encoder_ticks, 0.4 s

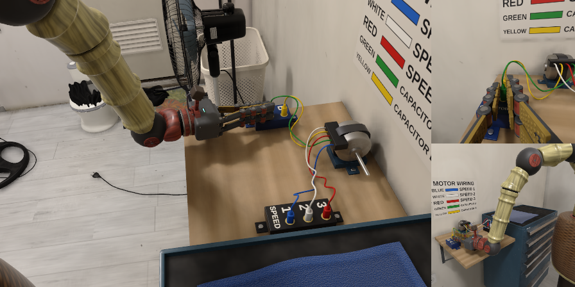R joints -48 50 47 67 -131 73 -13, 670 423 58, 99 4 -10, 4 -100 1, 11. Torso joints 345. Camera 441 -215 618, 11 70 -70, 97 -24 -9
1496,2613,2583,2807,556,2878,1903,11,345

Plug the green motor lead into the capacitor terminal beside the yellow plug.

1497,2620,2581,2805,560,2863,1900,0,344
